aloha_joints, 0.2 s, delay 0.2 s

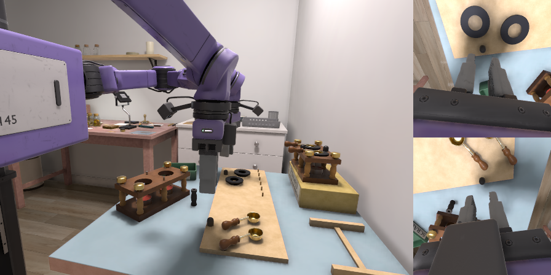R joints 123 11 54 91 -32 -77 83, 492 -18 95, -1 0 -100, 0 -100 0, 24. L joints 101 57 78 101 -52 -104 -124, 514 264 84, 0 0 -100, -34 -94 0, 24. Torso joints 671. Base. Camera 535 -414 263, -12 97 -20, 99 13 2
[1.755, 0.989, 1.360, 1.760, -0.914, -1.807, -2.167, 0.26, 2.147, 0.191, 0.936, 1.587, -0.565, -1.346, 1.445, 0.26, 0.671, 0.000, 0.000, 0.000]

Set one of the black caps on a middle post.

[1.756, 0.988, 1.360, 1.758, -0.912, -1.808, -2.167, 0.26, 2.154, 0.164, 0.890, 1.573, -0.555, -1.292, 1.570, 0.26, 0.671, 0.000, 0.000, 0.000]
